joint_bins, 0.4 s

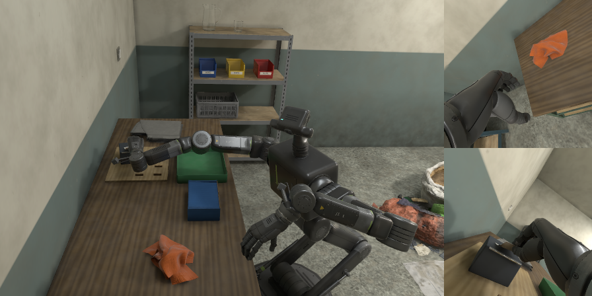R joints 109 26 -136 32 -139 97 -76, 639 -603 127, -13 -81 -57, -10 -57 82, 0, tips 15 40 124, 21 49 125, 4 52 126, -12 47 121, -27 49 109. L joints -10 107 46 113 99 -70 25, 467 340 179, 3 -1 -100, -98 21 -3, 70, tips 15 -4 125, 21 -90 125, 4 -89 125, -13 -90 122, -28 -92 108. Torso joints 168. Base. Camera 982 1038 967, -41 -79 -46, -89 44 4

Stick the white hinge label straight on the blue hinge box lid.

144 128 127 131 127 130 114 0 128 128 128 128 128 128 128 128 128 128 128 128 128 128 128 128 128 128 128 128 128 128 186 128 128 128 128 128 128 128 128 128 128 128 128 128 128 128 128 128 128 128
